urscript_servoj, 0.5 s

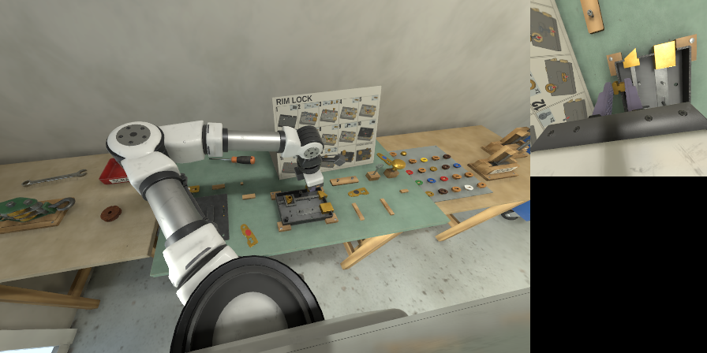R joints -36 102 92 128 88 66 -3, 594 -239 51, 9 -27 -96, -100 -2 -9, 22. Torso joints 613. Base. Head -10 50. Camera 246 -13 550, 63 -11 -76, -17 -99 0
servoj([-0.6256, 1.7767, 1.6057, 2.2336, 1.5381, 1.1502, -0.0591])
rq_move(205)
set_torso([0.613])
set_base([0.000, 0.000, 0.0000])
set_head([-0.1728, 0.8711])

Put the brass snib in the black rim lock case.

servoj([-0.6195, 1.7611, 1.6408, 2.2351, 1.5751, 1.1329, -0.0680])
rq_move(255)
set_base([0.000, 0.000, 0.0001])
set_head([-0.1741, 0.8708])
